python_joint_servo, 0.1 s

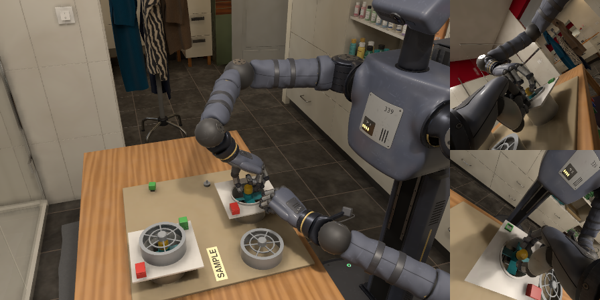R joints 92 23 -98 79 127 -99 -114, 462 -86 103, 0 0 -100, -99 16 0, 29, tips 15 25 125, 24 69 125, 6 69 125, -10 41 66, -21 39 60. L joints 19 39 -42 117 98 -25 -54, 436 -15 83, 26 -72 -64, -22 60 -77, 0, tips 21 -44 80, 17 -48 124, 6 -44 74, -10 -40 66, -22 -39 60. Torso joints 646. Base. Camera 837 703 757, -31 -80 -52, -93 37 -2
right.servo_j([1.606, 0.393, -1.714, 1.387, 2.216, -1.724, -1.984])
right.gripper.move(0.029)
right.move_thumb(0.015, 0.025, 0.125)
right.move_index(0.024, 0.069, 0.125)
right.move_middle(0.006, 0.069, 0.125)
right.move_ring(-0.010, 0.041, 0.066)
right.move_little(-0.021, 0.039, 0.060)
left.servo_j([0.326, 0.674, -0.730, 2.049, 1.702, -0.430, -0.941])
left.gripper.move(0.000)
left.move_thumb(0.021, -0.044, 0.080)
left.move_index(0.017, -0.048, 0.124)
left.move_middle(0.006, -0.044, 0.074)
left.move_ring(-0.010, -0.040, 0.066)
left.move_little(-0.022, -0.039, 0.060)
torso.move(0.646)
base.move(0.000, 0.000, 0.000)

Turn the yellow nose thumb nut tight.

right.servo_j([1.604, 0.391, -1.714, 1.383, 2.215, -1.722, -1.982])
right.gripper.move(0.019)
right.move_thumb(0.015, 0.031, 0.125)
right.move_index(0.024, 0.065, 0.125)
right.move_middle(0.006, 0.065, 0.125)
right.move_little(-0.021, 0.039, 0.059)
left.servo_j([0.325, 0.673, -0.730, 2.047, 1.703, -0.431, -0.944])
left.move_thumb(0.021, -0.045, 0.080)
left.move_index(0.017, -0.043, 0.123)
left.move_middle(0.006, -0.043, 0.075)
